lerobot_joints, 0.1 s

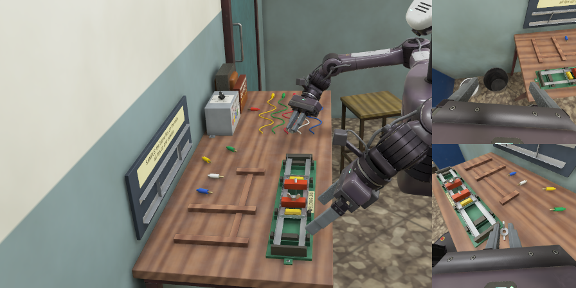R joints 106 86 -113 96 -46 39 -131, 509 -343 116, 34 70 -63, 90 -44 1, 16. L joints 100 140 -44 144 -83 30 -77, 266 436 303, 68 5 -73, -1 -100 -8, 110. Torso joints 693. Base. Camera 120 1236 854, 36 -82 -44, -93 -36 -9
{"right_j1.pos": 105.8, "right_j2.pos": 85.7, "right_j3.pos": -113.3, "right_j4.pos": 95.7, "right_j5.pos": -46.3, "right_j6.pos": 39.3, "right_j7.pos": -131.3, "right_grip.pos": 15, "left_j1.pos": 99.8, "left_j2.pos": 139.7, "left_j3.pos": -43.6, "left_j4.pos": 143.5, "left_j5.pos": -82.9, "left_j6.pos": 29.7, "left_j7.pos": -77.4, "left_grip.pos": 100, "t1.pos": 693.0, "forward.pos": 0.0, "left.pos": 0.0, "turn_left.pos": 0.0}

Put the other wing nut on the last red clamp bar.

{"right_j1.pos": 107.5, "right_j2.pos": 81.9, "right_j3.pos": -116.0, "right_j4.pos": 100.5, "right_j5.pos": -45.3, "right_j6.pos": 40.3, "right_j7.pos": -131.5, "right_grip.pos": 0, "left_j1.pos": 100.0, "left_j2.pos": 139.9, "left_j3.pos": -44.1, "left_j4.pos": 143.7, "left_j5.pos": -82.8, "left_j6.pos": 29.4, "left_j7.pos": -77.5, "left_grip.pos": 100, "t1.pos": 694.9, "forward.pos": -0.1, "left.pos": 0.0, "turn_left.pos": 0.0}
